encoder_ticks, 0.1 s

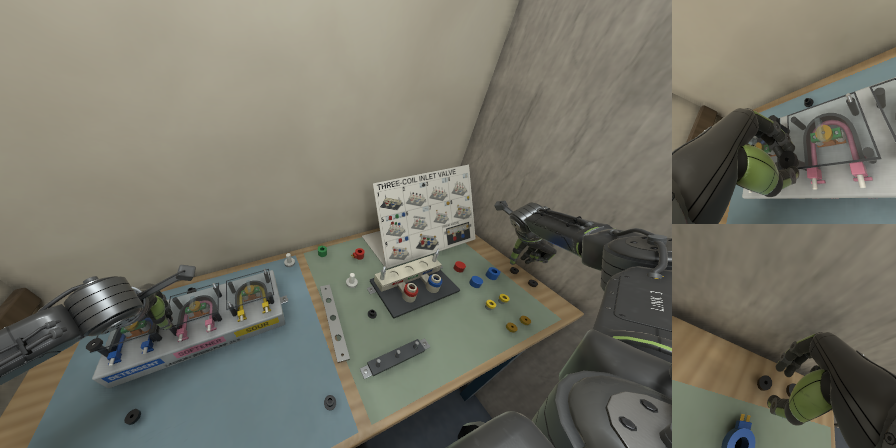R joints 79 77 -106 49 66 -61 87, 351 -787 908, 0 1 -100, -18 -98 -1, 33, tips 15 23 124, 23 70 125, 6 71 125, -10 40 66, -21 39 59. L joints 76 52 -86 115 42 -84 86, 503 227 968, 0 0 -100, -94 -35 -1, 18, tips 16 -29 124, 24 -62 126, 6 -62 125, -10 -43 56, -22 -42 51. Torso joints 470. Base. Camera 103 -34 1452, 73 -30 -61, -37 -93 0
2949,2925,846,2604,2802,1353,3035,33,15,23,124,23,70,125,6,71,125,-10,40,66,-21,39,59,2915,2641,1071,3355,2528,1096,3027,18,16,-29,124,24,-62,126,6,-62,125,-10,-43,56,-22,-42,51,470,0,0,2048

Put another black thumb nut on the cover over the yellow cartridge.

2901,2864,863,2475,2855,1363,3012,32,15,23,124,23,70,125,6,71,125,-10,40,66,-21,39,59,2915,2641,1071,3357,2527,1097,3028,2,17,-38,122,23,-56,125,6,-58,123,-10,-43,56,-21,-42,51,472,0,0,2048
